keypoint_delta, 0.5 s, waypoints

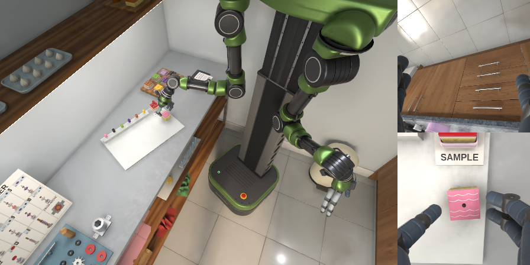R -242 1047 934, -15 98 14, 66 0 75, 55, tips 0 -37 145, 12 35 147, -12 35 147. L 532 905 300, 8 90 -42, 84 16 52, 126, tips 0 75 145, 12 -74 147, -12 -74 147. Base. Camera 1119, -2 81 59, 100 3 0

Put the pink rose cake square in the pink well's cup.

R500500502497501496503501503t500500500i500500500m500500500 L500500500 B500500500
